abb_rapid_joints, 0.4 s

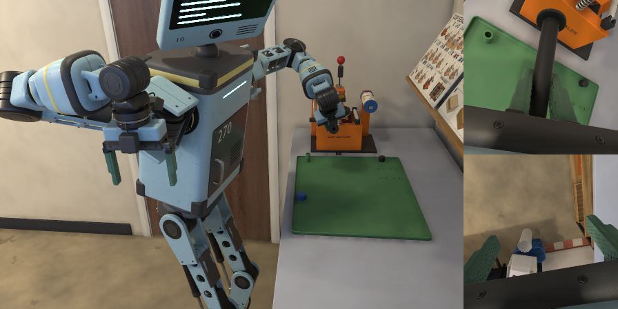R joints 71 138 -40 128 -54 98 -102, 126 -498 1234, 0 1 -100, 97 26 1, 110. L joints 115 77 -128 129 57 -103 -4, 303 489 982, -3 63 -78, 86 41 29, 20. Torso joints 506. Base. Camera 617 -1095 1627, -40 81 -43, 91 41 -7
T_ROB_R: MoveAbsJ [71.0,137.6,-39.7,128.4,-54.4,97.6,-101.9], vmax, fine, tool0;
T_ROB_R: g_MoveTo 110.0;
T_ROB_L: MoveAbsJ [115.0,76.6,-127.9,128.8,56.5,-102.8,-4.3], vmax, fine, tool0;
T_ROB_L: g_MoveTo 20.4;
Set_torso [506.5];
Set_base [0.0,0.0,0.0];

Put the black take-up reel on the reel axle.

T_ROB_L: MoveAbsJ [114.7,87.0,-129.9,133.9,52.5,-108.9,-23.1], vmax, fine, tool0;
T_ROB_L: g_MoveTo 9.7;
Set_base [-0.1,0.1,0.0];
